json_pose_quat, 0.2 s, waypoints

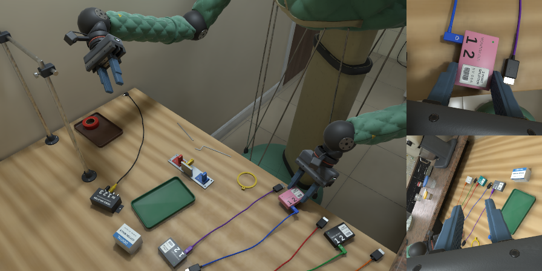R 723 268 331, -17 90 -40, 77 -13 -63, 30. L 245 503 31, 47 17 -86, 34 -94 0, 44. Camera 632 966 800, -15 -70 -70, -98 21 0
{"right": {"position": [0.723, 0.268, 0.331], "rotation": [0.523, -0.731, -0.405, -0.171], "gripper": 0.030}, "left": {"position": [0.245, 0.503, 0.031], "rotation": [0.044, -0.951, -0.168, -0.257], "gripper": 0.044}}

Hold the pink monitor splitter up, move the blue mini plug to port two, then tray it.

{"right": {"position": [0.691, 0.290, 0.300], "rotation": [0.533, -0.735, -0.409, -0.091]}, "left": {"position": [0.259, 0.497, 0.058], "rotation": [0.033, -0.954, -0.137, -0.265], "gripper": 0.034}}
